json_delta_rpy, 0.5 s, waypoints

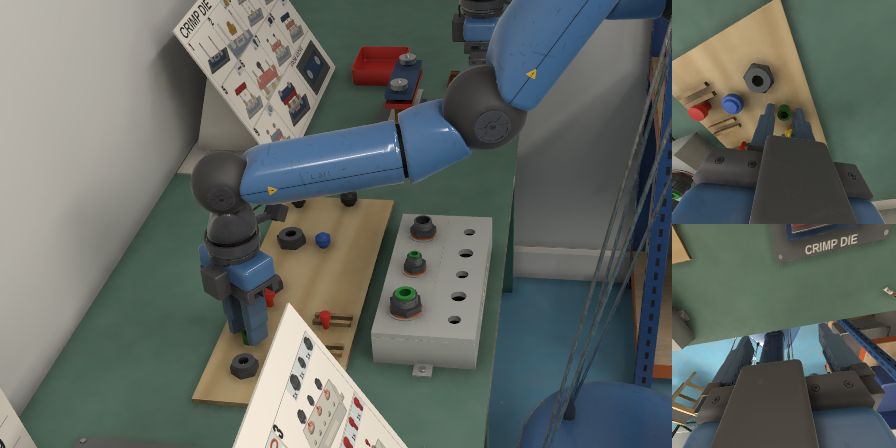R 315 -159 130, 0 0 -100, 0 -100 0, 94. L 576 349 24, 0 0 -100, 83 -55 0, 27. Base. Camera 181 1307 857, 22 -80 -55, -97 -21 -8

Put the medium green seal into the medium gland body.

{"right": {"position": {"x": -0.1, "y": 0.0, "z": 0.0}}, "left": {"position": {"x": 0.6, "y": -0.1, "z": -3.7}, "rotation": {"roll": 0.0, "pitch": -0.1, "yaw": 0.0}, "grip": 0.00}, "base": {"forward": 0.0, "left": -0.2, "turn_left": 0.0}}
